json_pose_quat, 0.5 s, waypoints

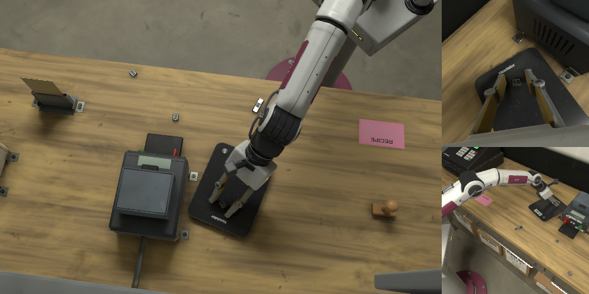R 821 299 903, 60 10 -80, 16 -99 0, 42. Camera 966 442 1902, -22 -25 -94, -79 61 2
{"arm": {"position": [0.821, 0.299, 0.903], "rotation": [0.026, -0.945, -0.077, -0.318], "gripper": 0.042}}

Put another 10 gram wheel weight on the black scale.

{"arm": {"position": [0.799, 0.232, 0.939], "rotation": [-0.018, -0.941, 0.030, -0.337]}}
